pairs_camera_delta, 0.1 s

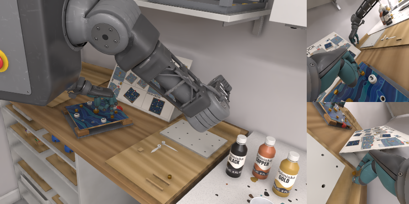R 174 43 1209, 2 73 68, -73 -46 50, 13, tips 15 27 125, 15 67 126, 7 43 74, -10 40 66. L -184 42 1144, 26 83 50, -94 33 -5, 0, tips 21 -44 80, 18 -47 124, 7 -44 74, -10 -40 66. Base. Camera 1522, 6 -89 -45

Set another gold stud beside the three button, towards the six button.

R: position x=-2 y=+1 z=+5 grip=-1 thumb thumb_x=+0 thumb_y=+0 thumb_z=+0 index index_x=+0 index_y=+0 index_z=+0 middle middle_x=+0 middle_y=+0 middle_z=-1 ring ring_x=+0 ring_y=+0 ring_z=+0 | L: position x=-1 y=+3 z=+1 thumb thumb_x=+0 thumb_y=+0 thumb_z=+0 index index_x=-1 index_y=+0 index_z=+0 middle middle_x=+0 middle_y=+0 middle_z=+0 ring ring_x=+0 ring_y=+0 ring_z=+1 | base forward=+0 left=+0 turn_left=+0.0
